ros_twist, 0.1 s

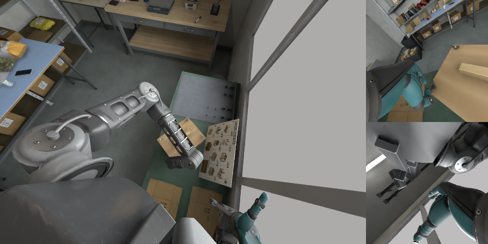R 254 -161 706, 67 20 72, -68 -23 70, 96, tips 15 -12 123, 21 106 124, 4 106 125, -13 107 122. L 197 107 223, 3 -3 -100, 78 -62 4, 6, tips 18 -32 106, 18 -62 108, 6 -44 74, -10 -40 66. Base. Head 45 69. Camera 200 39 1013, 26 26 -93, 71 -71 0

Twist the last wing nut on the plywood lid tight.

right_twist: {linear: {x: 0.000, y: 0.000, z: 0.000}, angular: {x: 0.00, y: 0.00, z: 0.00}}
right_gripper: {position: 0.096}
right_thumb: {thumb_x: 0.000, thumb_y: 0.000, thumb_z: 0.000}
right_index: {index_x: 0.000, index_y: 0.000, index_z: 0.000}
right_middle: {middle_x: 0.000, middle_y: 0.000, middle_z: 0.000}
right_ring: {ring_x: 0.000, ring_y: 0.000, ring_z: 0.000}
left_twist: {linear: {x: 0.029, y: 0.044, z: 0.000}, angular: {x: 0.00, y: 0.00, z: 2.09}}
left_gripper: {position: 0.006}
left_thumb: {thumb_x: 0.000, thumb_y: 0.000, thumb_z: 0.000}
left_index: {index_x: 0.000, index_y: 0.000, index_z: 0.000}
left_middle: {middle_x: 0.000, middle_y: 0.000, middle_z: 0.000}
left_ring: {ring_x: 0.000, ring_y: 0.000, ring_z: 0.000}
cmd_vel: {linear: {x: 0.000, y: 0.000}, angular: {z: 0.00}}
head: {pan: 0.00, tilt: 0.00}
